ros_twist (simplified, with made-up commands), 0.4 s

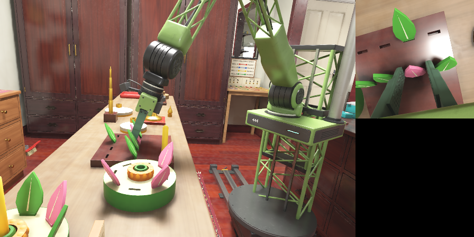R 902 32 843, 28 -16 -95, -49 -87 0, 41. Base. Camera 1169 643 1077, -55 -79 -25, -83 56 7

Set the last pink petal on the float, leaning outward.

twist: {linear: {x: -0.001, y: 0.001, z: 0.001}, angular: {x: 0.00, y: 0.00, z: 0.00}}
gripper: {position: 0.035}
cmd_vel: {linear: {x: 0.000, y: 0.000}, angular: {z: 0.000}}
